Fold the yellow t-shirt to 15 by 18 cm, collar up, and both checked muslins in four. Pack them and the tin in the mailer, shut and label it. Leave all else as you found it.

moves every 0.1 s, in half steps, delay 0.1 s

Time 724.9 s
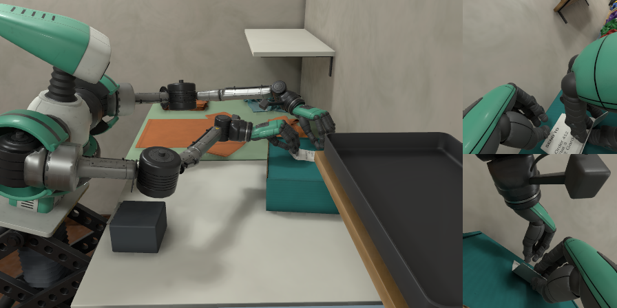C523 R551619548572569494569428494000t516541624i522551626m504551625r488545621l473549609e462604475 L571617550532587462444550566004t515463625i521443625m504443625r488443622l472441609e463595603

L500514492
Rt500517493i498488494m501494496r501498499 L498512491
L498510491
L499510494
hold
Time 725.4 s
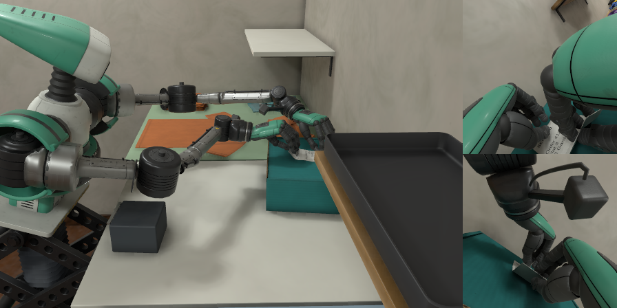C523 R551619548572569494569428494000t515541623i520551625m504551625r488544620l473549609e462604475 L570621548532587462444550566004t515463625i521443625m504443625r488443622l472441609e462597602

R500502498 L500504498
Ri500489495m500494497r500499499
Lt499501500
Lt499502500
hold
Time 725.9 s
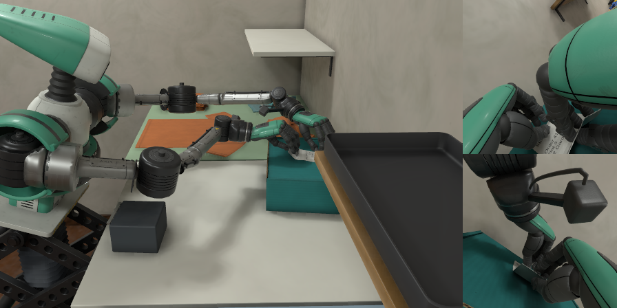C523 R551620548572569494569428494000t515541623i520551625m504551625r488544620l473549609e462604475 L570621548532587462444550566003t516461624i521443625m504443625r488443622l472441609e463597602

L500502500t499503500
L500504500
Lt499503501
Lt499504501
hold
Lt499505501
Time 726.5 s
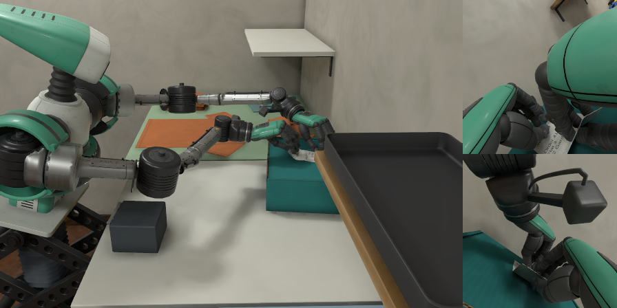C523 R551620548572569494569428494000t515541623i520551625m504551625r488544620l473549609e462604475 L570622548532587462444550566002t515461624i521443625m504443625r488443622l472441609e462597602

L500504498t499505502
L500506498
L500508500
Rt501516493r500501501
Lt499506501
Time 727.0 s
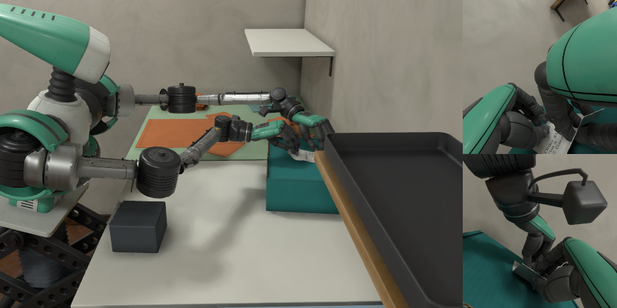C523 R551620548572569494569428494000t515541623i520551625m504551625r488544620l473549609e462604475 L570622548532587462444550566002t515461624i521443625m504443625r488443622l472441609e462597602

hold
Lt498507502
Rt501512495i500492497m500496498 Lt498508502
R500498500t500504499i500497499m500499500
R500496500t500499500i500501500m500501500l500501500e503486496
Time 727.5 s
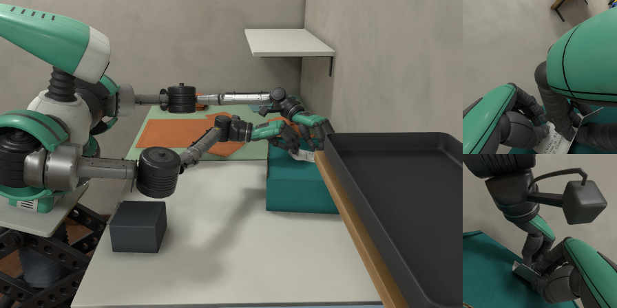C523 R551620548572569494569428494000t516541623i521551625m504551625r488545621l473549609e462604475 L570622548532587462444550566002t515461624i521443625m504443625r488443622l472441609e462597602

R498496500t500499500i499501500m500501500r500502500l500502500e505480497 Lt498508502
R496496499t500498500i500502500m500502500r500503500l500503500e503482494 Lt499509502
R496498499500500502500t500498500i500503500m500503500r500504500l500503500
R496494499t499494500i500507500m500508500r500508500l499507500
Rt498489500i500510500m500510500r500516501l499512500
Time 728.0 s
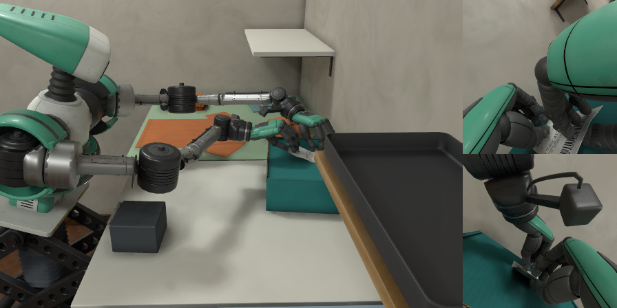C523 R550619548572569494569428494000t516538624i521554625m504553625r488547621l473552609e463600474 L570622548532587462444550566003t515462624i521443625m504443625r488443622l472441609e462597602

Rt498487500m500509500r500513501l500510500 Lt498509502
Rt498489500r499510501l500507500
Rt498491500r499505500l500505500 Lt496509501
hold
Rt498496500
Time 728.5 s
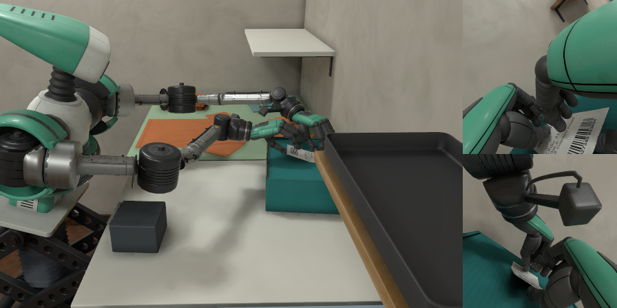C523 R550619548572569493569428494024t516525624i521564625m504564625r488564621l473565609e463600474 L570622548532587462444550566004t517463624i521443625m504443625r488443622l472441609e462597602

Rt499500500 Lt495509502
R496500501t500506500
R491500502t501507500
R483498503
R477496502 Lt495508501
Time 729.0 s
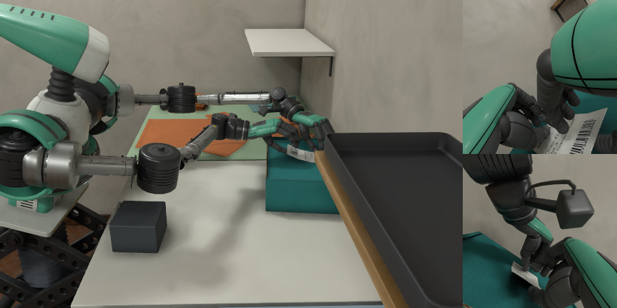C523 R549618548572569494569428494022t515527624i521564625m504564625r487565621l472567609e463600474 L570621548532587462444550566004t516463624i521443625m504443625r488443622l472441609e462597602

R473496503
R473494503
R475494503
R477494502
R482496501 Lt495508502
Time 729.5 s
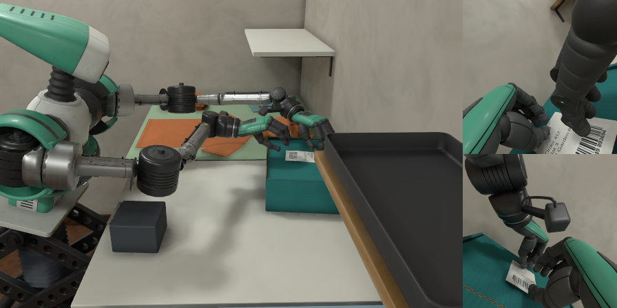C523 R541616549572569494569428494020t515529624i521564625m504564625r487565621l472567609e463601471 L570622548532587462444550566004t515463624i521443625m504443625r488443622l472441609e462597602

R485496501
hold
R500500502
hold
hold
hold
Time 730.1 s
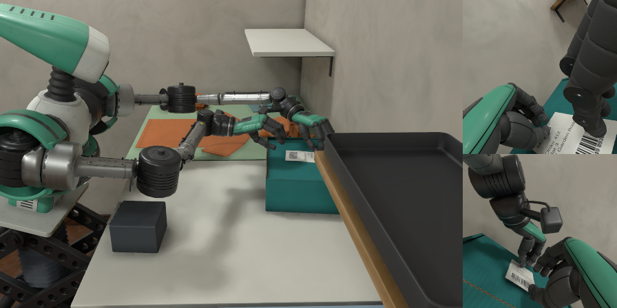C523 R538615549572569494569428494020t515529624i521564625m504564625r487565621l472567609e463601471 L570621548532587462444550566004t515463625i521443625m504443625r488443622l472441609e462597602

hold
R502502500 Lt495508501
R504502501
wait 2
R500502498t500498500i500502500m500502500r500502500l500502500
R492502486t500493500i500508500m500507500r500507500l500508500e503496482
R483500470t500487500i500513500m500513500r500512500l500513500e505496464
R474496454t500483500i500517500m500516500r500516500l500515500e507498444 Lt495508501
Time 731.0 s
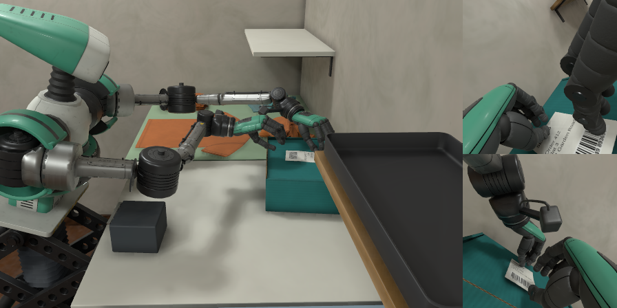C523 R538616548572569494569428494024t515527624i521566625m504566625r487567621l472569609e463601469 L570622548532587462444550566004t515463624i521443625m504443625r488443622l472441609e462597602

R469494441500498502500t500482500i500518500m500518500r500517500l501514500
R465490436499496506500t500482500i500518500m500518500r500517500l501513499
R465484436498494508500t500482500i500517500m500518500r500518500l500513497 Lt496508502
R465480436500494508500r500512500l499511496e493492421 Lt496507502
R467478437500492508500t500493500r500507500e488488422
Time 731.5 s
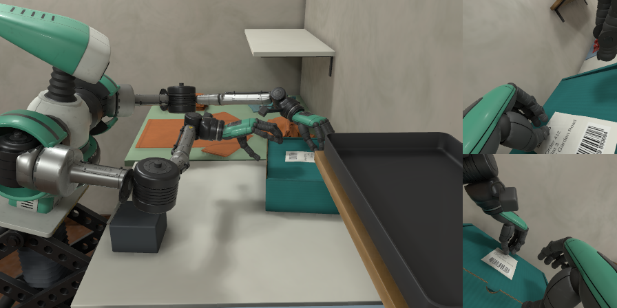C523 R529613534570571496571430496077t515501624i521593626m504593625r487593622l473592608e464601452 L570622548532587462444550566004t514463624i521443625m504443625r488443622l472441609e462597602

R470476435500492508500e485488422
R472478434500492510500l500502499e480490423
R479478431500492510500e474490424
R485480430498492510500e470488423
R487482428498492512500e465488426
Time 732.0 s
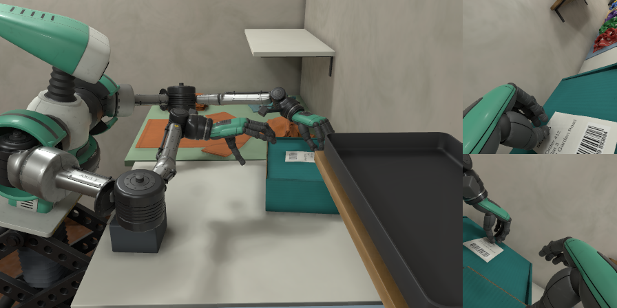C523 R521607517565576501576435501090t515494624i521599625m504599625r487600622l472599605e459598431 L570621548532587462444550566004t515462624i521443625m504443625r488443622l472441609e462597602

R487484428498492512500e459488427 Lt497507501
R489482429500492510500e455486428
R492486427500492510500e450486431
R494488427500492512500e447488435
R498484428498492510500e444486440
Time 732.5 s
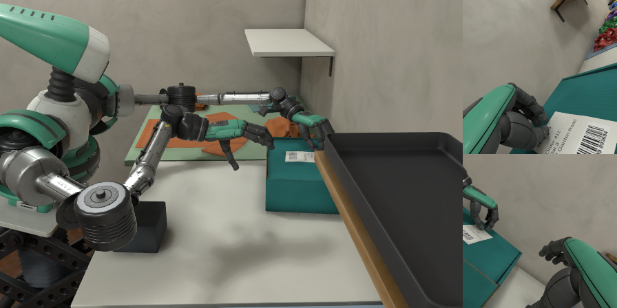C523 R517604500558581505581442507090t515494624i521599625m504599625r487600622l472600605e448595412 L570622548532587462444550566004t515462624i521443625m504443625r488443622l472441609e462597602

R499488433498494510500e447486449
R502490439500494508500
R503492452501494506500 Lt498508501
R504496466499496504500
R503498482
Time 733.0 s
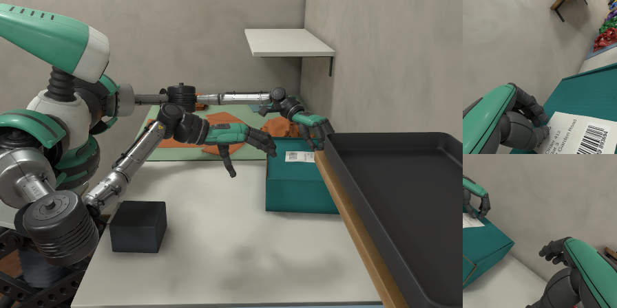C523 R516600482551586508585448512090t515494624i521599625m504599625r487600622l472600605e435592399 L570622548532587462444550566004t514462624i521443625m504443625r488443622l472441609e462597602

R503500494500500502500 Lt498507502
R502500500
hold
L502508500
L502504500
L500498500
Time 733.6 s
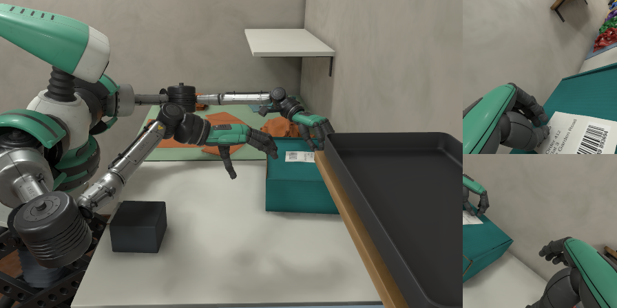C523 R516600479549587508585450514090t515494624i521599625m504599625r487600622l472600605e433592398 L570622548532587462444550566004t515462624i521443625m504443625r488443622l472441609e462597602

L494492501
L485488503
L479490504t500503501
L475492501t501497500
L475498501t502495499
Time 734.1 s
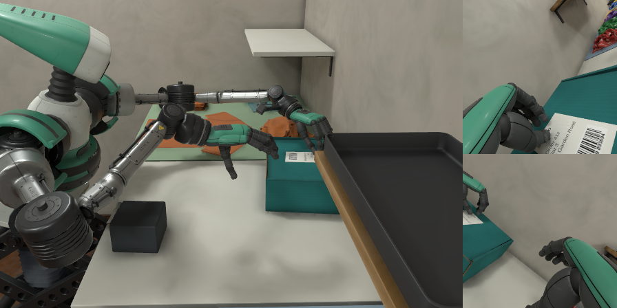C523 R517600479549587508586450514090t515494624i521599625m504599625r487600622l472600605e433592398 L568620548532587462444550566010t513469626i521443625m504443625r488443622l472441609e461597606

L475500503t502495499
L475504503
L475506501
L480512500
L487516502
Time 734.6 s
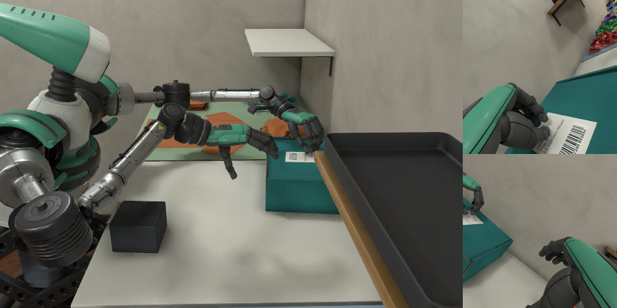C523 R517600479549587508586450514090t515494624i521599625m504599625r487600622l472600605e433592398 L562620549532587462444550566005t515464625i521443625m504443625r488443622l472441609e456597612

L494514501e497500506
L498512500
Lt500501500
hold
Lt500503501
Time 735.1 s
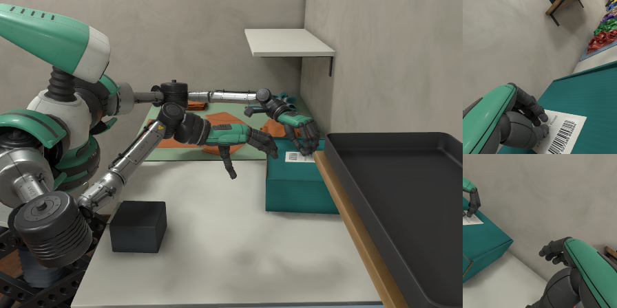C523 R516600479549587508585450514090t515494624i521599625m504599625r487600622l472600605e433592398 L560622549533587462444550566002t515460624i521443625m504443625r488443622l472441609e455598614

Lt500504501
Lt500505501
L500502498t501506501
L498496500t501507502
L492490500
L485488501
L482490501
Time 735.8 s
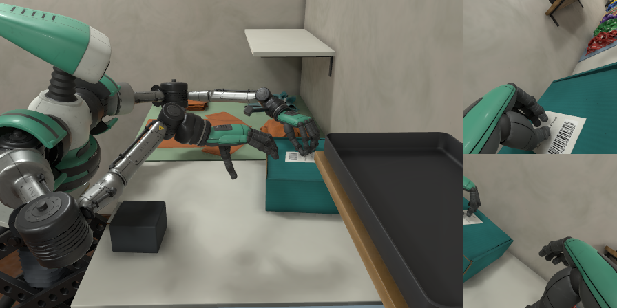C523 R517600479549587508586450514090t515494624i521599625m504599625r487600622l472600605e433592398 L559621549532587462444550566007t516465625i521443625m504443625r488443622l472441609e454597615

L479492502t500498499
L477496502t499497499
L475500501
L475504501
L479508502t500499500
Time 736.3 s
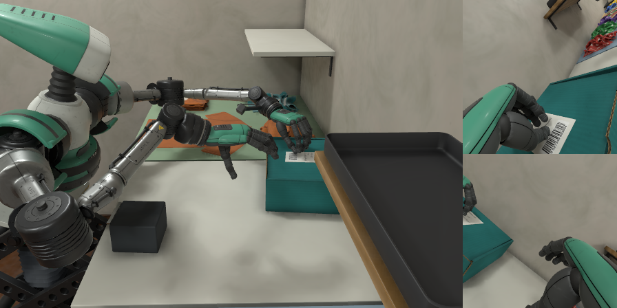C523 R517600479549587508586450514090t515494624i521599625m504599625r487600622l472600605e433592398 L554620549532587462444550566005t515464624i521443625m504443625r488443622l472441609e450596619

L485512501
L489514502
L494512501
L498510500
L500510498
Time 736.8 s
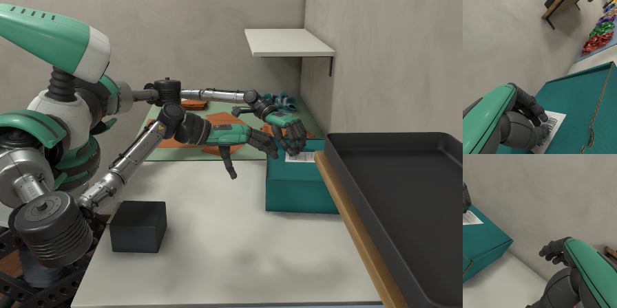C523 R517600479549587508586450514090t515494624i521599625m504599625r487600622l472600605e433592398 L550623550533587462444550566002t514460624i521443625m504443625r488443622l472441609e448597622

L500508498t501504501
hold
Lt501506502
hold
L500506500t501507502
L501506504t501508502
L502506509
L502506513t501509502
L501504516t500510502
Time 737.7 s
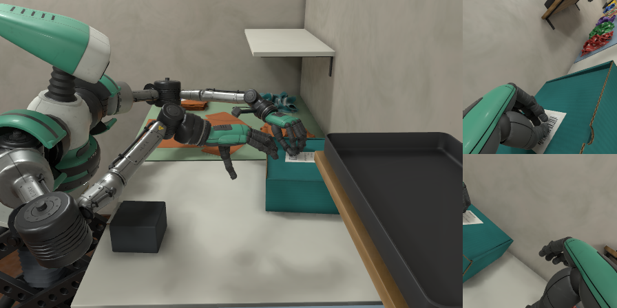C523 R517600479549587508586450514090t515494624i521599625m504599625r487600622l472600605e433592398 L550623550532587462444550566001t516459623i521443625m504443625r488443622l472441609e448598622

L501504516t499511502
L501506516t498510503
L501506515t497510503
L502506513t496510503
L502508509t495511502
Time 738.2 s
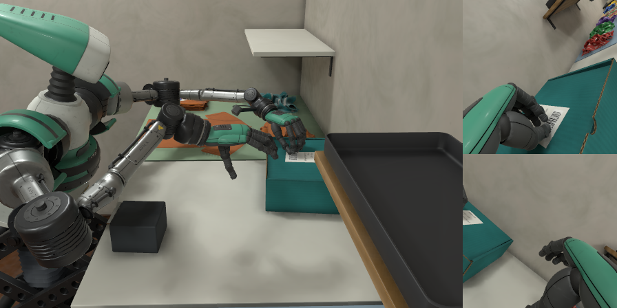C523 R517600479549587508585450514090t515494624i521599625m504599625r487600622l472600605e433592398 L550622554532586462444550566003t518461624i521443625m504443625r488443622l472441609e447598623

L503508507
Lt494510501
hold
Lt494510502
Lt495514502i500497500m500497500r500497500l500496500e500494500
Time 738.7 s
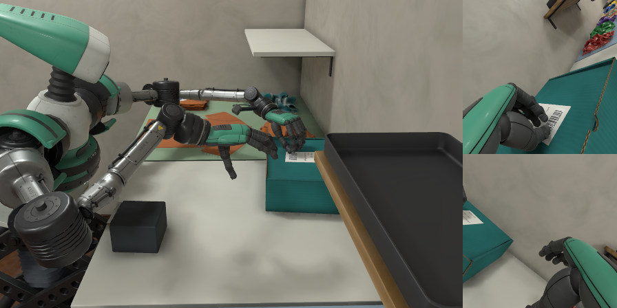C523 R516600479549587508585450514090t515494624i521599625m504599625r487600622l472600605e433592398 L550622555532586462444550566004t516463624i521443625m504443625r488443622l472441609e446598623

L502496502t495520501i500491500m500491500r500491500l500491500
L501480504t495528500i500486500m500486500r500490499l499486501
L497464506t497533497i500483500m500483500r500487500l499484501
L493450505502496502500t499532495i500482500m500482500r500484500l499482500
L482444507501486504500t503516498i500482500m500482500r500480500l500482499
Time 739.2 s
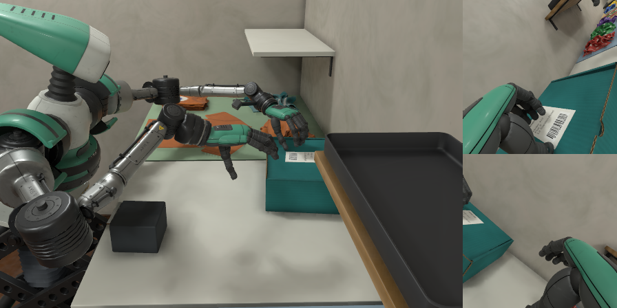C523 R517600479549587508586450514090t515494624i521599625m504599625r487600622l472600605e433592398 L550617556532587462443550566050t511492624i521428625m504427625r488430622l471425610e446596623

L472450509503478507500t504505501i500482500m500482500r500483501l501485498
L462458515505476507500t503503502i500482500m500482500r500482500l502487497
L456462516505476507500t502502502r500486500l501491497
L450468519505476507500r500490499l500494497
L448470518504476509500
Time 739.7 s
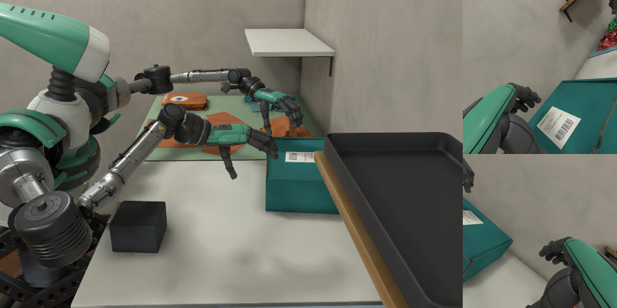C523 R517600479549587508586450514090t515494624i521599625m504599625r487600622l472600605e433592398 L541605559534590471429544555089t515506624i521402626m504402625r488403622l473403606e439587629

L448474516504476509500l500498499
L448476516502476509500l500499500
L448480516504476509500
L448480516504476509500
L448482516505474507500
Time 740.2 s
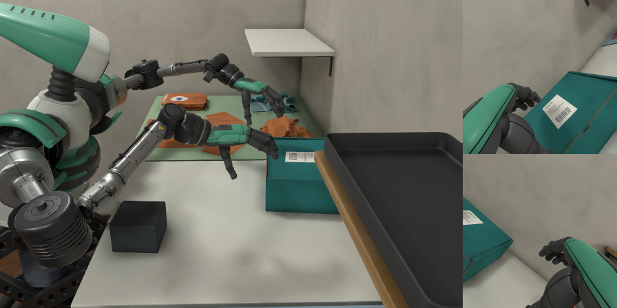C523 R517600479549587508586450514090t515494624i521599625m504599625r487600622l472600605e433592398 L528599564532593482416537539090t515506625i521401625m504401625r488400622l472400605e429584635

L448484516504474509500
L446486516504476509500
L446486514504476509500
L448490515504476509500
L455494514505480507500
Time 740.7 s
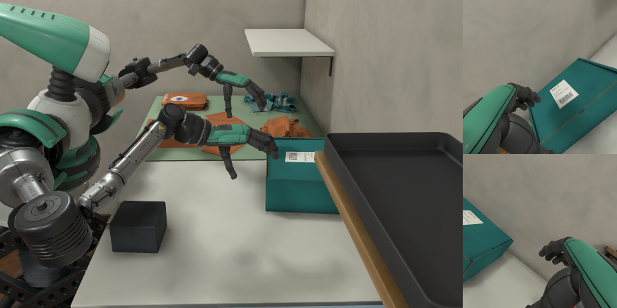C523 R517600479549587508586450514090t515494624i521599625m504599625r487600622l472600605e433592398 L514595569529595492407530520090t515506625i521401625m504401625r488400622l472401605e423582638

L463496511503484507500
L474498507503488505500
L485500503
hold
hold
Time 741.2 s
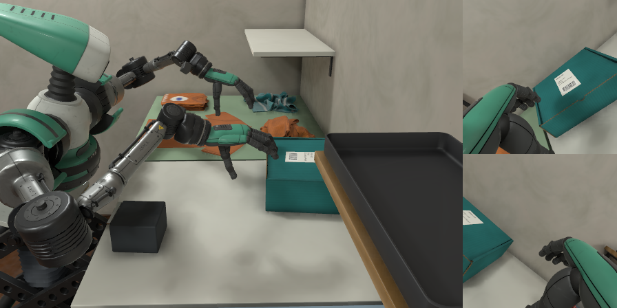C523 R517600479549587508586450514090t515494624i521599625m504599625r487600622l472600605e433592398 L506595571526596498404526510090t515506625i521401625m504401625r488400622l472401605e420582639

hold
hold
hold
hold
hold
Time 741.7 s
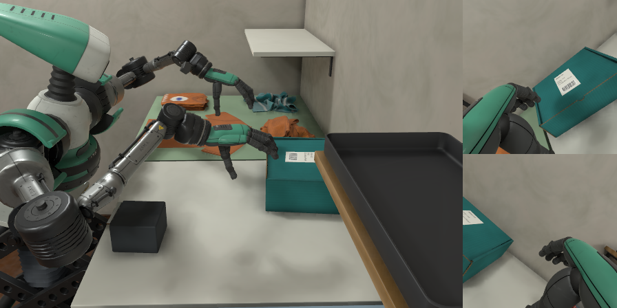C523 R517600479549587508586450514090t515494624i521599625m504599625r487600622l472600605e433592398 L506595571526597498404526510090t515506625i521401625m504401625r488400622l472401605e420582639

hold
hold
hold
hold
hold
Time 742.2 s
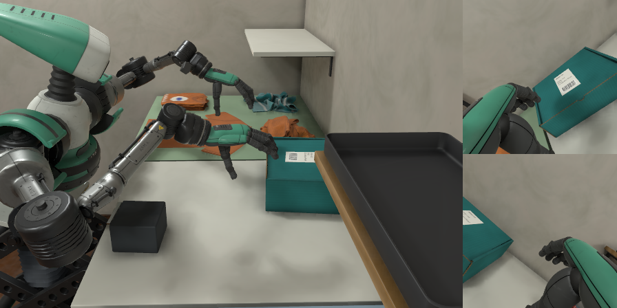C523 R517600479549587508586450514090t515494624i521599625m504599625r487600622l472600605e433592398 L506595571526597498404526510090t515506625i521401625m504401625r488400622l472401605e420582639

done
